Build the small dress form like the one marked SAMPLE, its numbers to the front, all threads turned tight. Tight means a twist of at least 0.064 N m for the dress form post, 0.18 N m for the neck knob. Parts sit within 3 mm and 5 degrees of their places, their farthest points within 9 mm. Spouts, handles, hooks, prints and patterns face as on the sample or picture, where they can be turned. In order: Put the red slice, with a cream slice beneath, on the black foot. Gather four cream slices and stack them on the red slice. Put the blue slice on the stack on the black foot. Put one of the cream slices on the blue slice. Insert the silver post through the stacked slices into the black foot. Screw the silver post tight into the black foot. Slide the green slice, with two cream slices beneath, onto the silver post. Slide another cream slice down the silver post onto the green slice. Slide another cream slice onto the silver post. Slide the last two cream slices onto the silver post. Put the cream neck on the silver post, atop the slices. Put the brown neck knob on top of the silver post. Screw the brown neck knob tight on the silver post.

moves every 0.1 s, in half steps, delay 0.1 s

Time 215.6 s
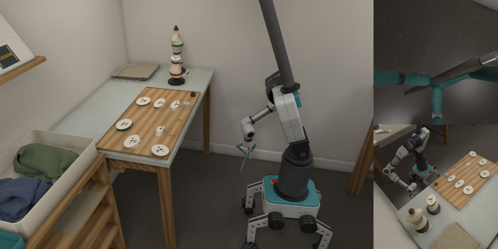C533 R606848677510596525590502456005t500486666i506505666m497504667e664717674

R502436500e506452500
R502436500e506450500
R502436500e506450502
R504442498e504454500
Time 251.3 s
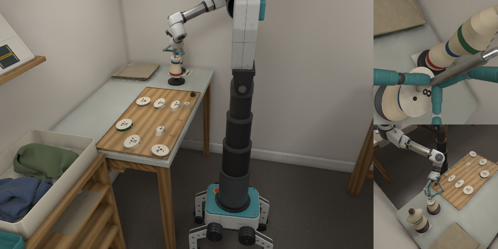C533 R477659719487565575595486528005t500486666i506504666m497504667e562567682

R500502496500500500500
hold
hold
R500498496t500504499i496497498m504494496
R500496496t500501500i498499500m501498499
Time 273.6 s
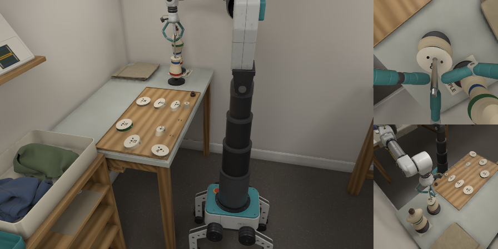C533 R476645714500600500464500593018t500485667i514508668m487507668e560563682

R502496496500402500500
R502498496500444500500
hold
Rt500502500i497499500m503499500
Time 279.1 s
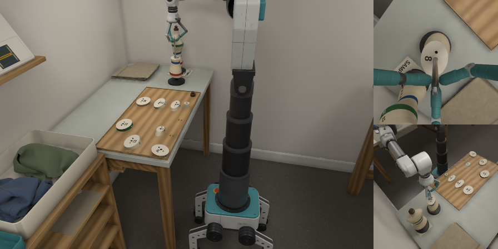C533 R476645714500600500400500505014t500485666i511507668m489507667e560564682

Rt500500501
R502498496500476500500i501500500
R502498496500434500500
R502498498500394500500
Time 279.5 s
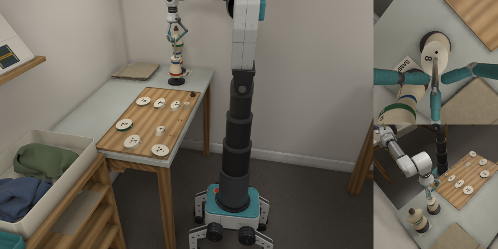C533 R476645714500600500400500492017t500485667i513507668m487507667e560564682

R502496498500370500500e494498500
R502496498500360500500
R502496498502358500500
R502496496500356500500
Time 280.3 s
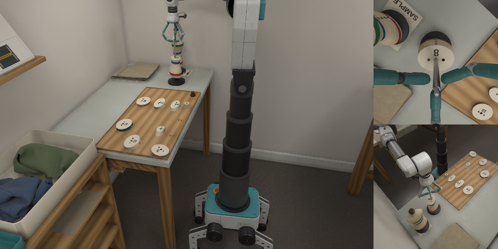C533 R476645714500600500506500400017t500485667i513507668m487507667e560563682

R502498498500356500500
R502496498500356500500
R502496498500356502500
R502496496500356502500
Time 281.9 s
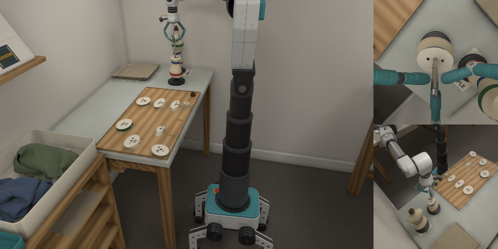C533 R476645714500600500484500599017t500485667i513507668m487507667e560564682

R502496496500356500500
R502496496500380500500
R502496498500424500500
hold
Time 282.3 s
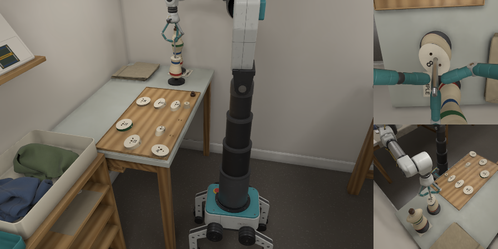C533 R476645714500600500425500566017t500485667i513507668m487507667e560564682

hold
Rt500505500i495497499m504498500
hold
R502496496t500505500i495498500m504498500
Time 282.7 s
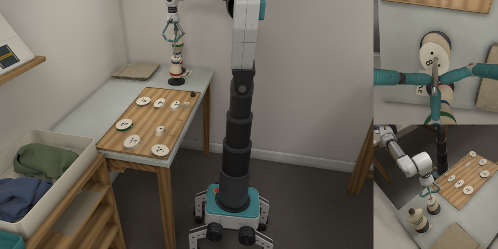C533 R476645714500600500422500562010t500488667i509505667m490506667e560564682

Rt500499500i496498500m504498500
Ri501500500m504498500
Rt500504498i496498498m503498498
Rt500513493i487493491m512493491
Rt500516490i482490488m516490488
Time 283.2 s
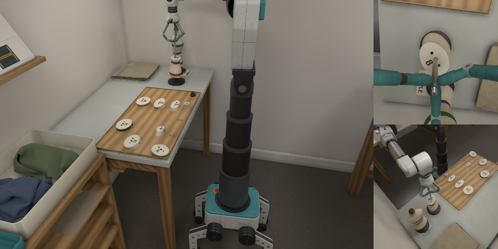C533 R476645714500600500422500562005t500490667i507504667m493504667e560564682

R502496496500524500500
R502496496500566500500
R502496496500606500500
R502496496500630500500t500513492
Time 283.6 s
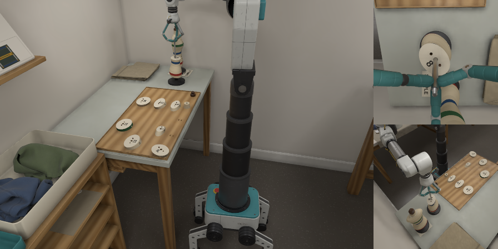C533 R476646714500600500443500582005t500491666i507504667m493505667e560564682

R502496496500640500500t500514491i482489488m518490488
R502496496500642500500t500516489i480488485m520489485
R502496496500644500500t500518487i478487483m522488483
R500496496500644500500t500519487i477486482m523487482e496498500
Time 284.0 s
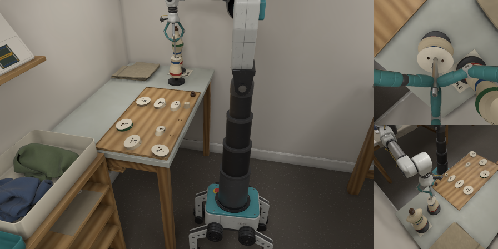C533 R477646714500600500518500598005t500491666i507505667m493505666e560564682

R500496496500644500500m523487483
R500496496500644500500t500518488
R500496496500644500500
R500496496500644500500
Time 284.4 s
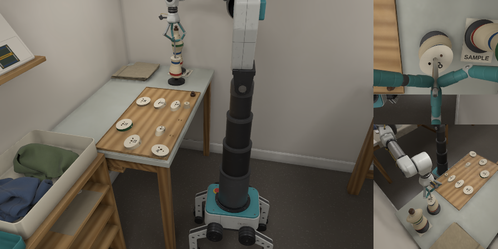C533 R477646714500600500584500555005t500491666i507505667m493505666e560563682

R500496498502644502500
R500496498502644502500
R500496498500644500500
R500496498500644500500
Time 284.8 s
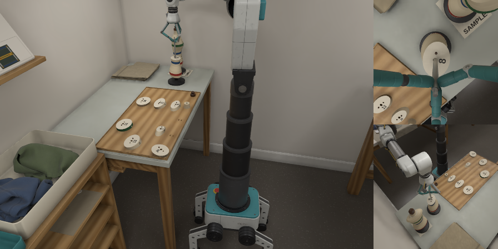C533 R477646714500600500597500478005t500491666i507505667m493505666e560563682

R500496498500644500500
R500496498500644500500
R500496498502644502500i476486482
R500496498502644502500
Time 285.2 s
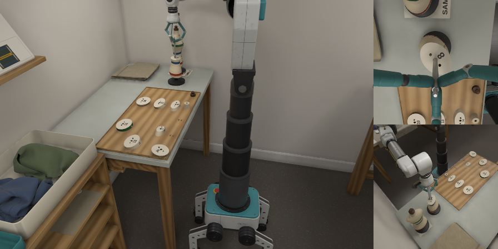C533 R477646714500600500551499414005t500491666i507505667m493505666e560563682

R500494498502644500500
R500496498500644500500
R500496498500644500500
R500496500500644500500
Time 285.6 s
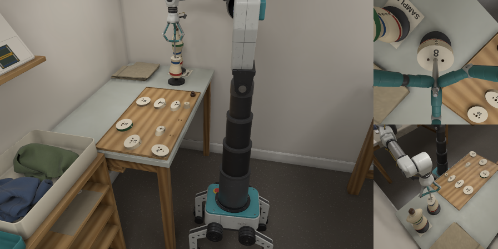C533 R476646714500600500473500404005t500491666i508505667m493505666e560564682

R502496500502644500500
R502496498502644500500
R502496498502644500500t500518489i475487482m523488483
R502496498500644500500
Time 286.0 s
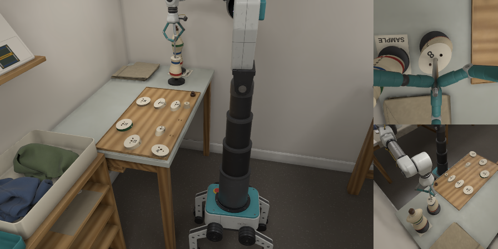C533 R476646714500600500412500453005t500491666i507505667m493505666e560564682

R502496498500620500500
R502496498500576500500
hold
Rt500514492i479490486m519490487
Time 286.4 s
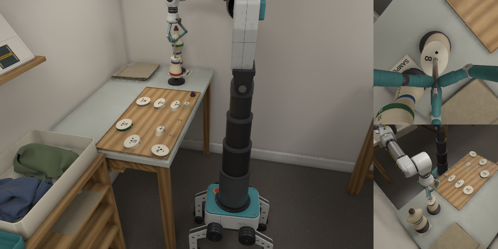C533 R476646714499600500400499503005t500491666i507505667m493505666e561563682

Rt500512494i481491488m517492489
Ri481491487
Rt500509495i485493491m513494492
Rt500503498i495497497m505498497
Rt500500499i500500501m500500501
Rt500499499i501500500m499500500
Rt500498500i501501500m498501500
Rt500498500i502501500m498501500
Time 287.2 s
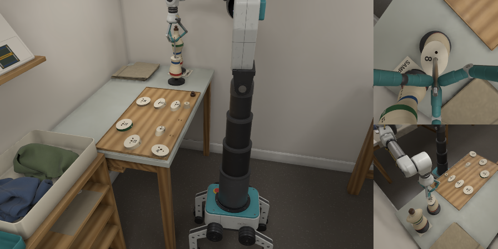C533 R476646714500600500400500505009t500488666i509506667m491506667e560564682

Rt500497500i503502500m497502500
hold
Ri503502500m497501500
Rt500499501i502501500
R502496496500494500500
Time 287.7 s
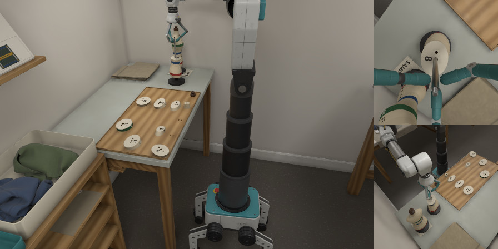C533 R476646714500600500400500505016t500486666i512508668m488507667e560564682

R502496496500456500500
R502496498500412500500
R502496498500378500500
R502496498500364500500
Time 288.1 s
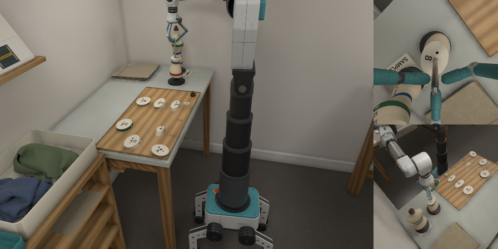C533 R476646714500600500403500476017t500485667i513508668m487508667e560564682

R502496496502360500500
R502498496502358500500
R502498496502356500500
R502496498500356500500
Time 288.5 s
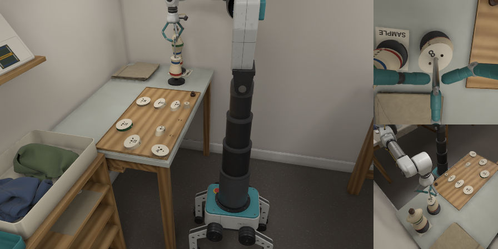C533 R476646714500600500440500420017t500485667i513508668m487508667e560564682

R502496498500356500500
R502496498500356500500
R502496496500356500500e496500500
R502496496500356500500
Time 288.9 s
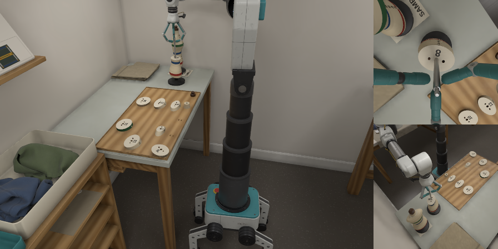C533 R476646714500600500526500404017t500485667i513508668m487508667e560564682

R502496496500356500500
R502498498500356500500
R502496498500356500500
R502496498500356500500
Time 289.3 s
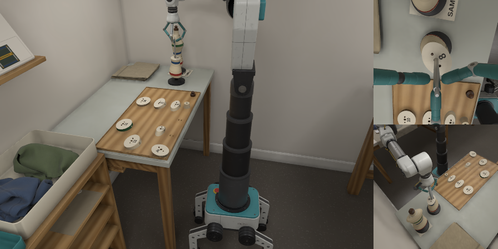C533 R476646714500600500588500453017t500485667i513508668m487508667e560564682

R502496496500356500500
R502496496500358500500
R502496496500358502500
R502496498500356502500
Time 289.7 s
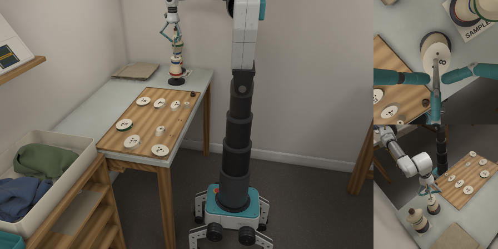C533 R476646714501600500595499531017t500485667i513508668m487508667e560564682

R504498498500356500500
R504498496500356500500
R502498496500356500500
R502496496500356500500
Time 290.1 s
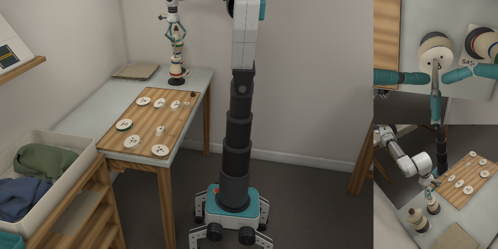C533 R476646714500600500543500590017t500485667i513508668m487508667e560564682

R502496498500356500500
R502496498500356500500
R502496498500356500500
R502496496500364500500
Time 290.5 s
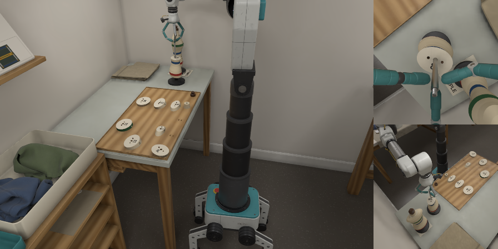C533 R476646714500600500465500594017t500485667i513508668m487508667e560564682

R502496496500402500500
R502496496500444500500
hold
Rt500503500i498498500m502499500
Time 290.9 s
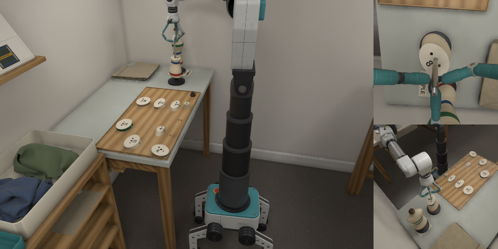C533 R476645714500600500423500563017t500485667i513508668m487508667e560564682

Rt500505500i496497500m504497500
Rt500505500i496497500
Rt500505500i496498500m504497500
Rt500499500i496498500m504498500
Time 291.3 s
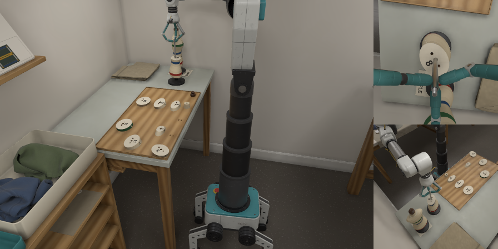C533 R476646714500600500421500562008t500489668i509505668m491505668e560564682

Ri495498500m500501500
R502498498t500509494i492495494m509495494
Rt500518489i484491487m517490487
R504498498500504500500t500518489i483490487m519489487
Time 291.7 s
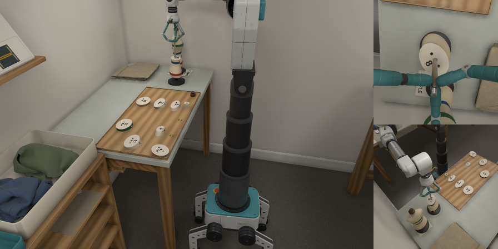C533 R476646714500600500422500562005t500491667i507504667m492505667e560564682

R502498498500516500500t500515491i485491489m517489488
R502500498500536500500
R502502498500572500500
R502502498500606500500
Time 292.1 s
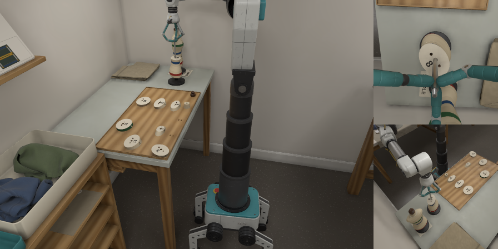C533 R476646714500600500434500575005t500491666i507504667m492505667e560564682

R502500498500632500500t500516490i482490487m519487487
R502500498500642500500t500518488i480489485m521486484e496500500
R502500498500646500500t500520487i478487483m523485483
R502500496500648500500
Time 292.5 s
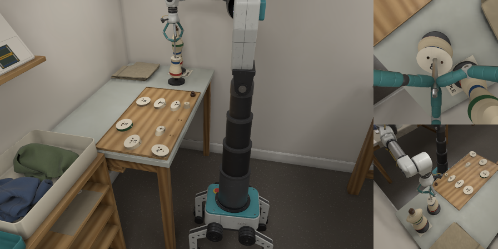C533 R476646714500600501503499600004t500491666i507504666m492505666e560564682

R502500496500648500500t500519487
R502500496500648500500m523484482
R502500496500648502500
R502500496500648502500
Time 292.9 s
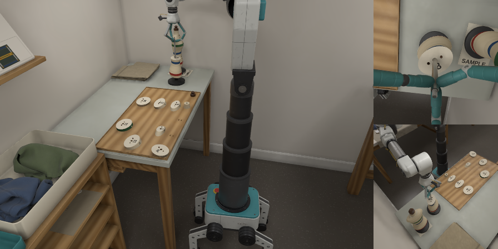C533 R477646714501600501576499565004t500492666i507504666m492506666e560564682

R502500496500648502500
R500500496498648502500
R500500496500648502500
R500500496500648502500
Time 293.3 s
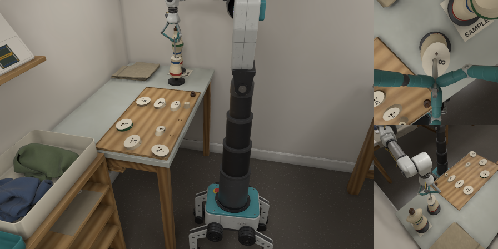C533 R477646714500600500599500487005t500492666i507504666m492506666e560564682

R500500496500648500500
R498500496500640500500t500518488i476489482m521482482
R498500496500602500500
Rm520479482
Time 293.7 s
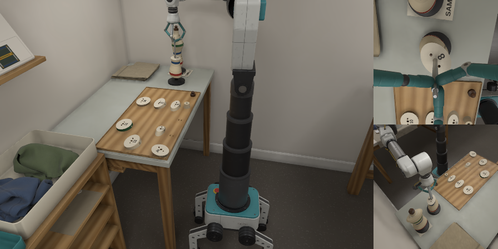C533 R477646714501600500563500422005t500492666i509501666m495509666e560564682

Ri474492483
hold
Ri474493483m518477483
hold
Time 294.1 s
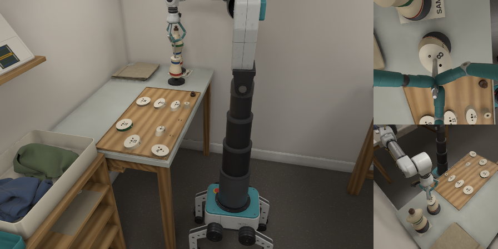C533 R477646714500600500555500416005t500492666i508501666m494509666e560564682

R498500498500492502500t500509495i486497493m511489493
R498498496500476502500t500501500i500500501m501500500
R498498496500470500500t500499500m500500501
Rt500498500i501500500m499500500
R500498496t500498499i501501499m498500500
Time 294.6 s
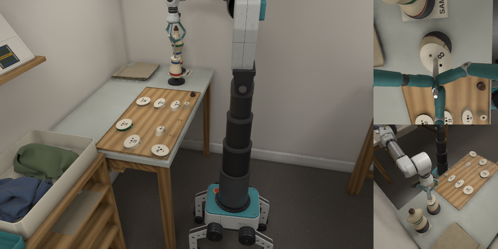C533 R477646714500600500563500422007t500491666i510501667m495510667e560564682

Rt500497500i502501499m497501500
Rt500494501i506505500m493501500
Ri506507500m493500500
Ri503505500m495499500
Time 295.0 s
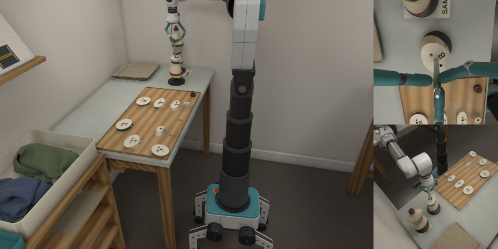C533 R476646714500600499566499424017t500485666i514505667m489511667e560564682

Rt500498501i500502501
R502486498t500494501i503503501m494501501
R502468498t500490500i507505500m491504500
R502448496t500492500
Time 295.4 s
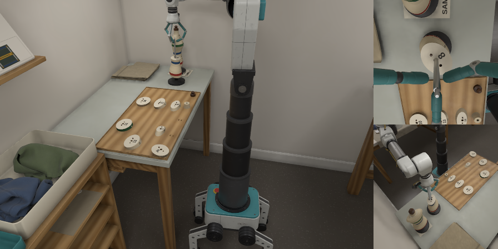C533 R476645714500600500566499425028t500480668i518510668m483510667e560564682

R504432496m496502500
R502426496
R502432496
R502448496
